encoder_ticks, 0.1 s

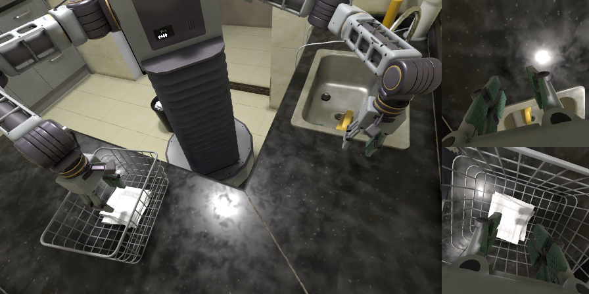R joints 94 65 -99 102 -90 84 -21, 560 -353 881, 0 0 -100, 84 -53 0, 60. L joints 69 43 -63 66 76 -97 -24, 681 360 849, -7 -8 -99, -68 -73 11, 50. Torso joints 272. Camera 950 -80 1408, -61 10 -78, 34 93 -14
3115,2792,925,3208,1026,3008,1807,60,2830,2535,1336,2794,2916,946,1774,50,272

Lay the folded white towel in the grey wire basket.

3085,2781,917,3179,1010,2974,1834,57,2830,2535,1336,2793,2916,946,1774,50,272
